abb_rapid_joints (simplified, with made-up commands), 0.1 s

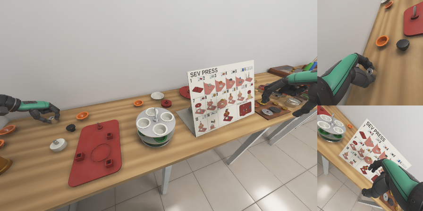R joints 110 100 -79 115 106 -75 -13, 410 -393 220, 0 -1 -100, 87 49 0, 63, tips 15 8 124, 24 86 126, 6 86 125, -10 40 66, -22 39 59. L joints 53 70 -38 56 104 -68 -58, 529 560 26, 0 0 -100, -85 53 0, 15, tips 16 -33 124, 25 -63 125, 6 -64 125, -10 -40 60, -21 -40 55. Torso joints 236. Base. Head 0 32. Camera 149 0 437, 77 0 -64, 0 -100 0
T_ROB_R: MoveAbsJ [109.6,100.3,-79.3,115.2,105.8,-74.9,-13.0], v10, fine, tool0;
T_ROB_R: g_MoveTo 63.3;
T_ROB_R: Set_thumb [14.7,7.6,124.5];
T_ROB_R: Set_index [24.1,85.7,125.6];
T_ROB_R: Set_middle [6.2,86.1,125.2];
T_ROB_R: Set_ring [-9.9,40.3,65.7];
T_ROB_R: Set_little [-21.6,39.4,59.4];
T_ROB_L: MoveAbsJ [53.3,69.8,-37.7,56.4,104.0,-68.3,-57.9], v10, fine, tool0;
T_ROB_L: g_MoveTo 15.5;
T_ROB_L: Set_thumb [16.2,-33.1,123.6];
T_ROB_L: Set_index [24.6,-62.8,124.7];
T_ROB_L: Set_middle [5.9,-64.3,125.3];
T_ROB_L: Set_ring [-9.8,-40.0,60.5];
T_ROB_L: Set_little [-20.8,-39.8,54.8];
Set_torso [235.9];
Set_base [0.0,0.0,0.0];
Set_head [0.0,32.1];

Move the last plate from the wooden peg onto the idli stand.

T_ROB_R: MoveAbsJ [109.6,100.3,-79.3,115.2,105.8,-74.9,-13.1], v10, fine, tool0;
T_ROB_R: Set_thumb [14.7,8.3,124.5];
T_ROB_R: Set_index [24.0,85.8,125.6];
T_ROB_R: Set_middle [6.2,86.2,125.2];
T_ROB_R: Set_little [-21.2,39.4,59.3];
T_ROB_L: MoveAbsJ [54.5,71.7,-37.1,59.4,103.5,-70.2,-55.2], v150, fine, tool0;
T_ROB_L: g_MoveTo 0.8;
T_ROB_L: Set_thumb [18.6,-62.2,110.2];
T_ROB_L: Set_index [21.7,-48.7,119.2];
T_ROB_L: Set_middle [5.1,-47.0,117.2];
T_ROB_L: Set_ring [-9.8,-40.5,57.9];
T_ROB_L: Set_little [-21.0,-39.9,53.6];
Set_base [0.0,0.1,0.0];
